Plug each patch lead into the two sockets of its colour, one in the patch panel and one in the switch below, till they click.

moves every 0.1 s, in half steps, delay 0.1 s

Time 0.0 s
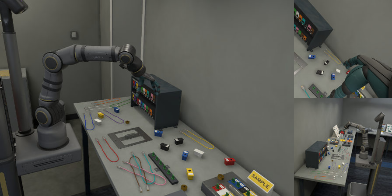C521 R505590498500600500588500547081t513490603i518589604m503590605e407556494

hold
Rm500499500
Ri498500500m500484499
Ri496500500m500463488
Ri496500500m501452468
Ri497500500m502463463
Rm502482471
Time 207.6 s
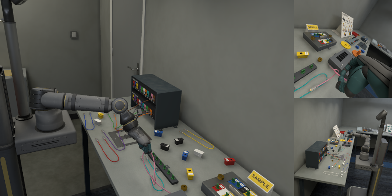C521 R507635449521597515560500420000t515531590i516543592m505538553e401588465

R509488494
R517476485
R529462476
R534452472
R536444469
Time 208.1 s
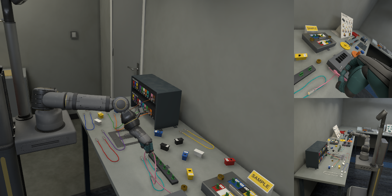C521 R510631446520597515560500420000t515531590i516543592m505538553e405589466

R535438466
R530434467
R523430470
R511430476
R499432484
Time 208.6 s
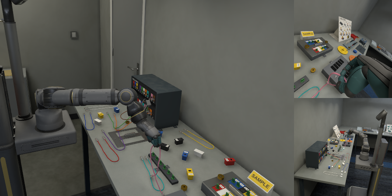C521 R516618439520597515560500420000t515531590i516543592m505538553e414588472

R480434494
R466434503
R456438508
R455444513
R462456510
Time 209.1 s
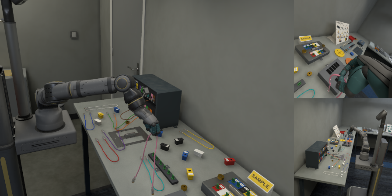C521 R511605438521597515560500420000t515531590i516543592m505538553e410582472

R472468510
R484480506
hold
hold
hold
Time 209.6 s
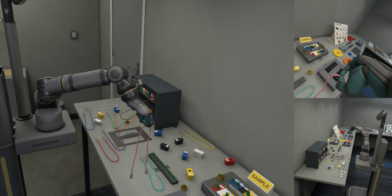C521 R506600440521597515560500420000t515531590i516543592m505538553e406580472

hold
hold
hold
hold
hold
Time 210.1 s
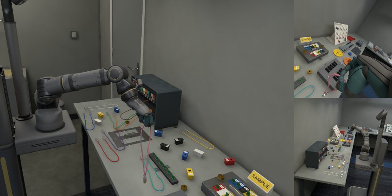C521 R506600440521597515560500420000t515531590i516543592m505538553e406580472

hold
hold
hold
hold
hold
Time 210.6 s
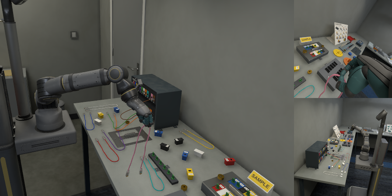C521 R506600440521597515560500420000t515531590i516543592m505538553e406580472

hold
hold
hold
hold
hold
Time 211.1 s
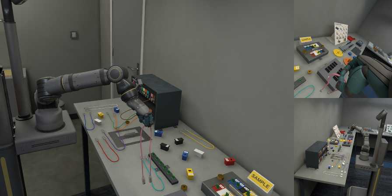C521 R506600440521597515560500420000t515531590i516543592m505538553e406580472

hold
hold
hold
hold
hold
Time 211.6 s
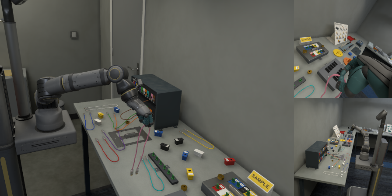C521 R506600440521597515560500420000t515531590i516543592m505538553e406580472

hold
hold
hold
hold
hold
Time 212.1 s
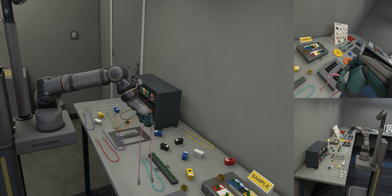C521 R506600440521597515560500420000t515531590i516543592m505538553e406580472

hold
hold
hold
hold
hold
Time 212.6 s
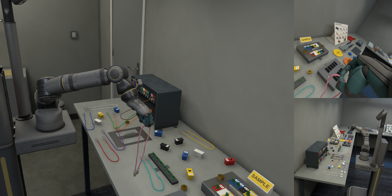C521 R506600440521597515560500420000t515531590i516543592m505538553e406580472

hold
hold
hold
hold
hold
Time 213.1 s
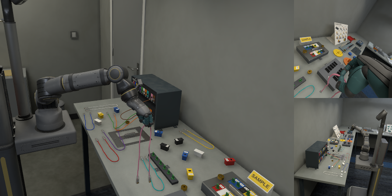C521 R506600440521597515560500420000t515531590i516543592m505538553e406580472

hold
hold
hold
hold
hold
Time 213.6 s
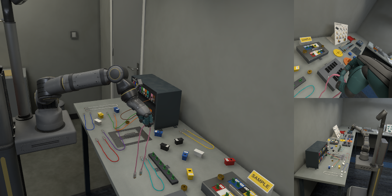C521 R506600440521597515560500420000t515531590i516543592m505538553e406580472

hold
hold
hold
hold
hold
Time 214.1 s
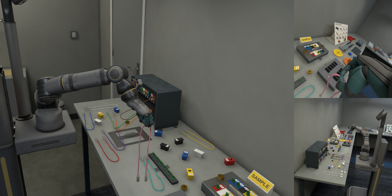C521 R506600440521597515560500420000t515531590i516543592m505538553e406580472

hold
hold
hold
hold
hold
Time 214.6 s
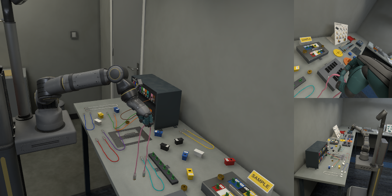C521 R506600440521597515560500420000t515531590i516543592m505538553e406580472

hold
hold
hold
hold
hold
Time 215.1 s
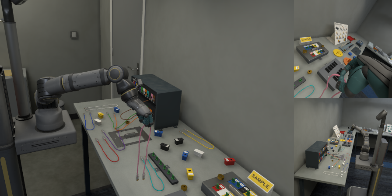C521 R506600440521597515560500420000t515531590i516543592m505538553e406580472

hold
hold
hold
hold
hold
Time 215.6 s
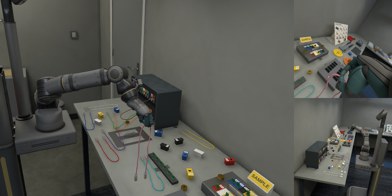C521 R506600440521597515560500420000t515531590i516543592m505538553e406580472

hold
hold
hold
hold
hold
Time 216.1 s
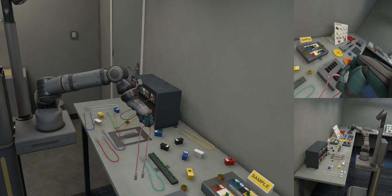C521 R506600440521597515560500420000t515531590i516543592m505538553e406580472

hold
hold
hold
R499500504
R488500521500502500500
